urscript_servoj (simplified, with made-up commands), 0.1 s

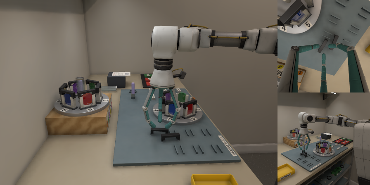R joints 98 26 -86 105 91 -94 -6, 592 -18 61, 0 0 -100, 9 100 0, 38, tips 0 -25 200, 22 13 199, -22 12 199. Torso joints 239. Base. Camera 679 570 414, -2 -93 -37, -100 2 0
servoj([1.7127, 0.4598, -1.4938, 1.8364, 1.5826, -1.6465, -0.1056])
rq_move(200)
set_thumb([0.000, -0.025, 0.200])
set_index([0.022, 0.013, 0.199])
set_middle([-0.022, 0.012, 0.199])
set_torso([0.239])
set_base([0.000, 0.000, 0.0000])

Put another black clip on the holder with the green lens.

servoj([1.7080, 0.4621, -1.4963, 1.8380, 1.5773, -1.6423, -0.1071])
set_index([0.021, 0.012, 0.199])
set_middle([-0.021, 0.012, 0.199])
set_base([0.000, 0.000, -0.0001])
